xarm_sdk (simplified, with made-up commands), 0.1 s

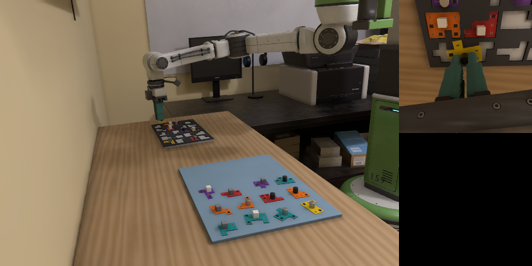R 821 -433 60, 0 1 -100, 0 100 1, 11. Base. Camera 1226 793 404, -41 -86 -32, -89 45 -6
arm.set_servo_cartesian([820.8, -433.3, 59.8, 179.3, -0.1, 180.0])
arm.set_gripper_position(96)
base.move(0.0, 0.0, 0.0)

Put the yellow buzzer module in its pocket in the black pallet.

arm.set_servo_cartesian([828.3, -461.9, 49.1, 179.9, 0.1, 171.8])
arm.set_gripper_position(65)
